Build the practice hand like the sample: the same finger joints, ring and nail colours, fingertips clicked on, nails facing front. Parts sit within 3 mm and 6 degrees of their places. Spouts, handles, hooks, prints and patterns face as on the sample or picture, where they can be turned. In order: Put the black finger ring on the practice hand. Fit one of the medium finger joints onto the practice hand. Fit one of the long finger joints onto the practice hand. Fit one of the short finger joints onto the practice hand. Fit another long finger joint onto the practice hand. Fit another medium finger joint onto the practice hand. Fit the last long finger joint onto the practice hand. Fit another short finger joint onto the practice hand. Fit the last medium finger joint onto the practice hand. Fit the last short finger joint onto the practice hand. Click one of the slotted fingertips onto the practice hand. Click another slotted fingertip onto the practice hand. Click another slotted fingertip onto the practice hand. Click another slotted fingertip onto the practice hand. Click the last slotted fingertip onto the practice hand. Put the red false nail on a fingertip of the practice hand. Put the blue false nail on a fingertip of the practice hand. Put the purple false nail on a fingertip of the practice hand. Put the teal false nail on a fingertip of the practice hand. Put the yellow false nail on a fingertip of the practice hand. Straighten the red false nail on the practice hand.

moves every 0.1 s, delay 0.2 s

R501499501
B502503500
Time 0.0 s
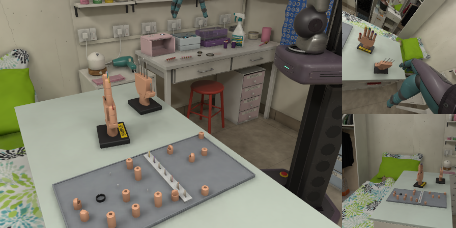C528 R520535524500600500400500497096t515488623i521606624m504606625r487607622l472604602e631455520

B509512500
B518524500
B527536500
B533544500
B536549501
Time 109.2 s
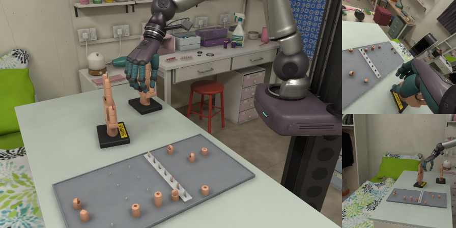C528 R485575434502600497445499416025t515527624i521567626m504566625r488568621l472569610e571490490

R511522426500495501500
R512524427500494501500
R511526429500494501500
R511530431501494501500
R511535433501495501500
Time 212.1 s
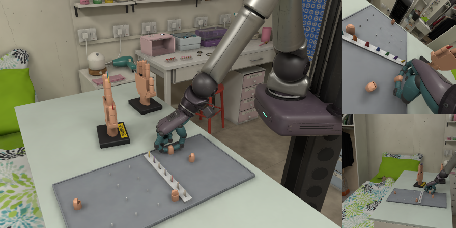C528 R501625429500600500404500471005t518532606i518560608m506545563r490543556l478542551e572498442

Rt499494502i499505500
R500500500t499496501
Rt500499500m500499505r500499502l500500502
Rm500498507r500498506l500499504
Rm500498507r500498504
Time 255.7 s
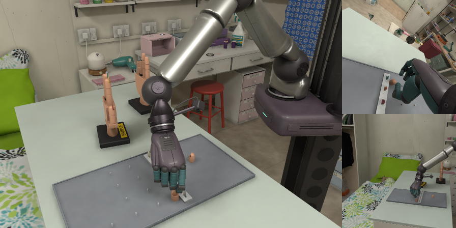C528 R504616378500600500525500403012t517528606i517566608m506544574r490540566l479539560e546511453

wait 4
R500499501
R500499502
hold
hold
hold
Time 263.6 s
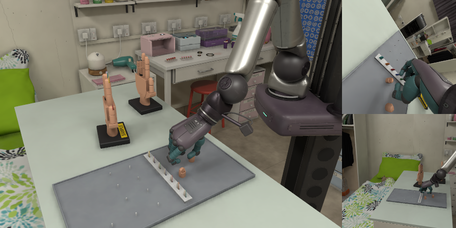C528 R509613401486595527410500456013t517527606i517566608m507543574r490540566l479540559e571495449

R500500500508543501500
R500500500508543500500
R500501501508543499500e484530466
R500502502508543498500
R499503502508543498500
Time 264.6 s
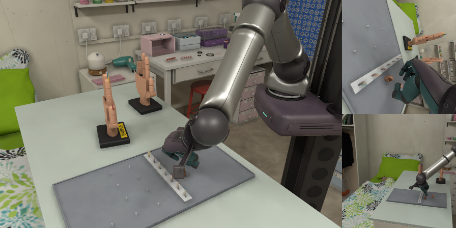C528 R510615401531587537423500564013t517527606i517566608m507543574r490540566l479540559e557518427

hold
hold
hold
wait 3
R500489500499497501500
R499479500498493502500
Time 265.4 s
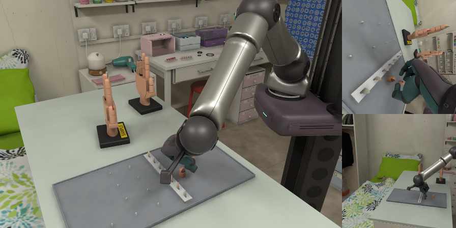C528 R510617402535587536427500568013t517527606i517566608m507543574r490540566l479540559e556521426

R497467500494483504500e520468516
R495462500491474506500
R493461500488466507500
R491463500486463507500
R490467501485461506500
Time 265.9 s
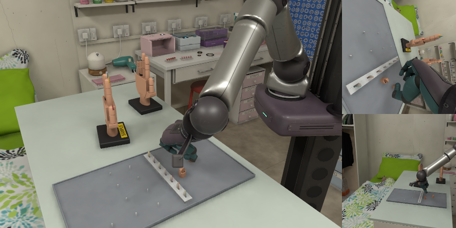C528 R508606401521591536413501549013t517527606i517566608m507543574r490540566l479540559e563508434

R490470501484461504500
R490474501484461502500
R490476501484461501500
R489479501484461499500
R489481502484461497500
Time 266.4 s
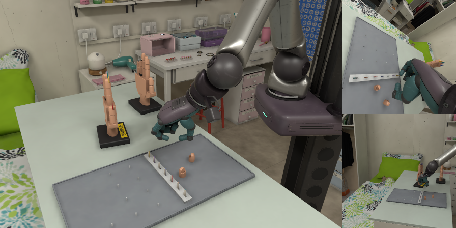C528 R503596401501597522400501501013t517527606i517566608m507543574r490540566l479540559e571495450

R489487502485464496500
R489491501487469496500
R491495501491479498500e486502526
hold
hold
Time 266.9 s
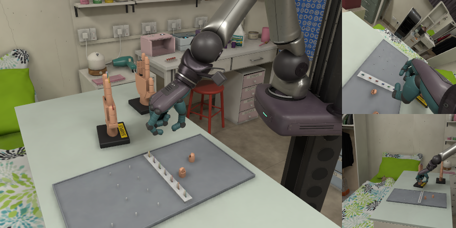C528 R499590400499600503412501453013t517527606i517566608m507543574r490540566l479540559e572490468

hold
hold
hold
hold
R500498501
R499498501500501501500
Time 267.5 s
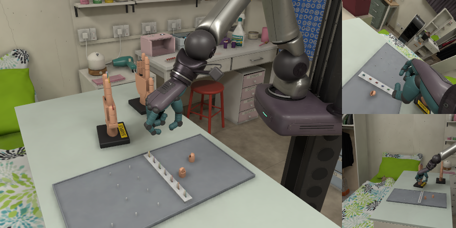C528 R497590400500600500415500447013t517527606i517566608m507543574r490540566l479540559e570490472

R496496502500501503500
R494495502500501505500e502499499
R492493501500501507500e503499499
R490492501499501508500e503499498
R489490499498501509500e504499497
R487488497496501510500e504499496
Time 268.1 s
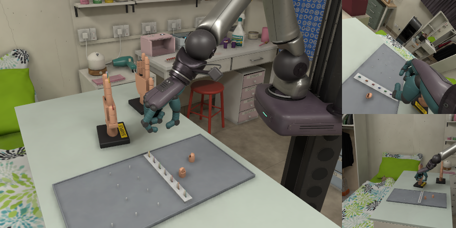C528 R494588400493600500414494449013t517527606i517566608m507543574r490540566l479540559e571490471

R487486494495501511500e504499495
R487485492494500510500e504499493
R489485489493499510500e505499493
R492485487492497509500
R496486485492496507500
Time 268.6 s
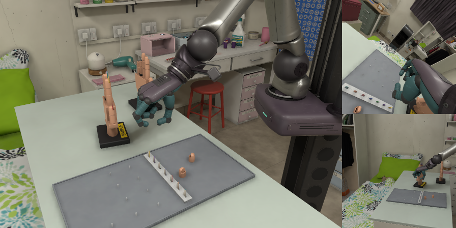C528 R488583397479598494416479450013t517527606i517566608m507543574r490540566l479540559e573489469

R500488485492494505500
R503490485493493503500e504499493
R507493486494493501500e505499493
R510496487496493499500e505499493
R513499490497493497500e505499493
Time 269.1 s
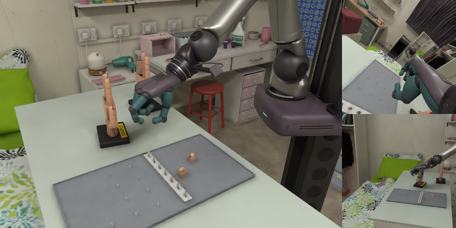C528 R487579391473595483421468447013t517527606i517566608m507543574r490540566l479540559e575489467

R514503493499493495500e505499493
R515507497500494492500e505500492
R515511501502496491500e504500492
R514513505504498490500e504500492
R513514510506500490500e504500492
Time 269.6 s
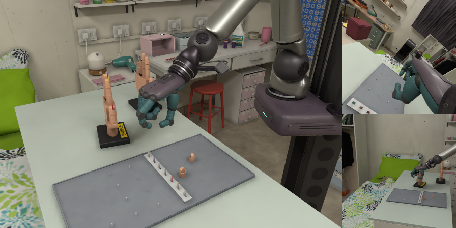C528 R493581387483596478425473440013t517527606i517566608m507543574r490540566l479540559e577489463

R510514513508502490500e504500492
R508513516508504491500e504501493
R506512518509505493500e503501493
R504510519508506494500e503500494
R502508518508506495500e503500494
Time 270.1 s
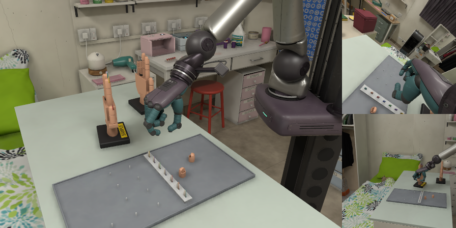C528 R497587392495599488421489440013t517527606i517566608m507543574r490540566l479540559e579489461

R500506517507506497500e502501495
R500505515507505498500e502501496
R500504513505505499500
R500502510504504499500
hold
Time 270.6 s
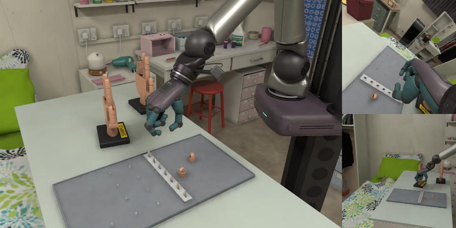C528 R498590399499600498416498446013t517527606i517566608m507543574r490540566l479540559e580489459

R500500504
hold
hold
hold
R504499501502506501500
R507499500505514502500
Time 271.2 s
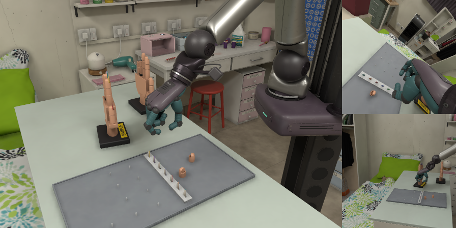C528 R497590400500600500415500448013t517527606i517566608m507543574r490540566l479540559e580489458

R510502500509522503500e528504463
R512505500511529504500e530509455
R511509500513533505500
R512512500515536505500
R512515500516537504500
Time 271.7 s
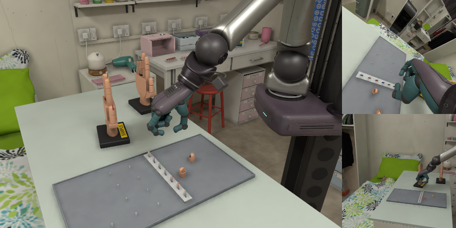C528 R500592400499600509405502470013t517527606i517566608m507543574r490540566l479540559e587490449

R512518500516538502500
R512521501516538500500
R512524501515538497500
R512528501515538495500
R512532502514538494500
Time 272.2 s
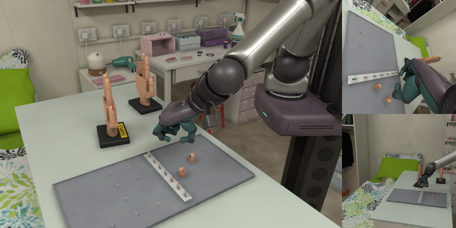C528 R506599401509595531404500527013t517527606i517566608m507543574r490540566l479540559e592504422

R511535502512534493500
R509536502510528493500
R506532502506519495500
R504526502
R502516502501504499500
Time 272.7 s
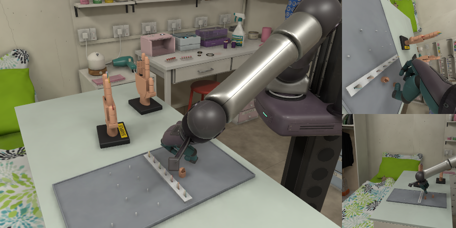C528 R510613401532587537425500566013t517527606i517566608m507543574r490540566l479540559e582523409

hold
hold
hold
hold
hold
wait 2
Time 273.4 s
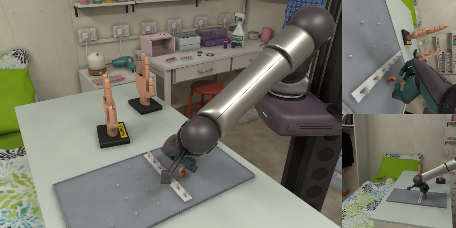C528 R510617401534587537427500568013t517527606i517566608m507543574r490540566l479540559e580527407

R502503500
R502507500
R502512500
R501514500t500505501i501495500
R501514501
R501513501t500504500i501495500
R501509501t500502500i500496500
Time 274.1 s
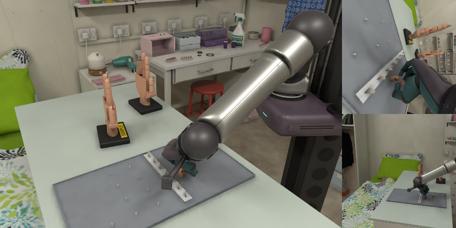C528 R511621401534587537427500568008t518530607i518563608m507543574r490540566l479540559e579529406

hold
Rt500499499i500497498m500500499
Rt501503498i501495497m500500497r500500497l500500498
Rt501505497i501494496
Rt501503499i501497499m500500497r500500497l501500497
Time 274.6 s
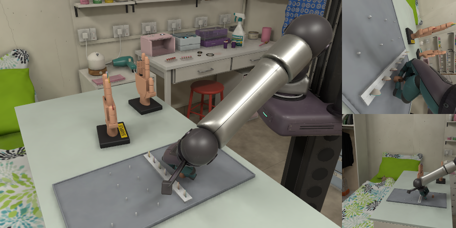C528 R511624401534587536427500568006t517530606i518560608m507543573r490540566l479540559e579530405

Rt500503499i501495499m500500497r500500497
Rm500500497r500500497l501500498
R501495501i501494498m500500497r500500497l500500498
R501488501t500504498i501494497m500500497r500500497l500500498
R500475505500499500500m500500497l500500498
